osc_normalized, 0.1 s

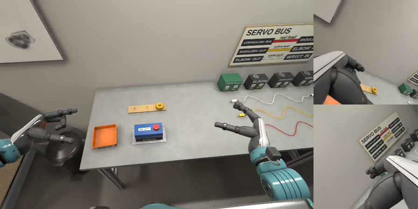R 377 -267 1034, 78 60 -18, 61 -79 -1, 96, tips 15 -12 123, 21 106 124, 4 106 125. L 375 231 1048, 15 -96 -25, -98 -18 11, 72, tips 15 12 123, 16 -104 124, 6 -45 80. Base. Camera 115 -7 1448, 62 -5 -79, -9 -100 0

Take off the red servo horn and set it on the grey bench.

[0.000, 0.000, 0.000, 0.000, 0.000, 0.000, -1.00, 0.000, 0.000, 0.000, 0.000, 0.000, 0.000, 0.000, 0.000, 0.000, 0.000, 0.000, 0.000, 0.000, 0.000, 0.000, -0.49, 0.000, 0.000, 0.000, 0.000, 0.000, 0.000, 0.000, 0.000, 0.000, 0.000, 0.000, 0.000]
